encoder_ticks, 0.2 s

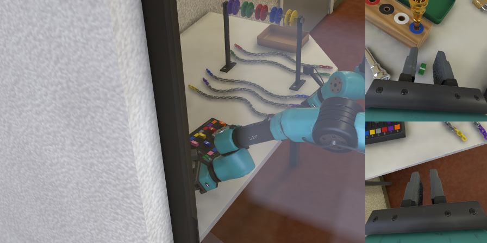R joints -10 41 129 -128 48 -33, 625 -123 161, 66 -24 -71, -34 -94 0, 17. L joints -2 72 56 61 -28 111, 920 207 53, 86 22 -47, 25 -97 -1, 30. Camera 343 1429 1261, 34 -74 -58, -93 -36 -8
1929,2513,3517,592,2591,1667,17,2020,2866,2680,2743,1734,3306,30

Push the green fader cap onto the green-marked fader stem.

1929,2513,3517,592,2591,1667,17,2023,2878,2672,2733,1734,3316,22
